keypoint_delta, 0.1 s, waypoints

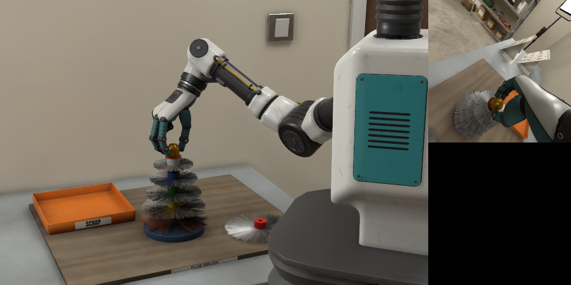R -95 485 1531, 1 100 0, -82 1 -58, 28, tips 14 25 124, 24 68 125, 6 68 125, -10 43 56, -22 42 51. Base. Camera 1468, 0 29 96, 100 0 0

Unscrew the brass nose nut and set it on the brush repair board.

R502499501513501467487501529t500498500i500501500m500502500r500499504l500500502 B500500500
